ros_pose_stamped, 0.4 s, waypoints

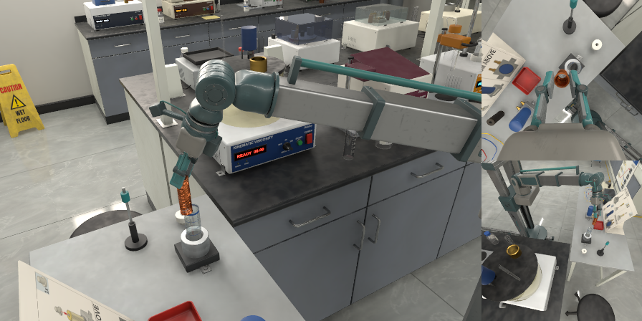R 816 -395 275, 29 -30 -91, -73 -69 0, 27. Base. Camera 1007 270 713, -38 -77 -51, -88 47 -4
pose: {position: {x: 0.8164, y: -0.3946, z: 0.2754}, orientation: {x: 0.897, y: -0.387, z: 0.195, w: 0.082}}
gripper: {position: 0.0272}
base: {forward: 0.0000, left: 0.0000, turn_left: 0.000}

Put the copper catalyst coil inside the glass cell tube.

pose: {position: {x: 0.7932, y: -0.4320, z: 0.2643}, orientation: {x: 0.893, y: -0.397, z: 0.194, w: 0.085}}
gripper: {position: 0.0194}
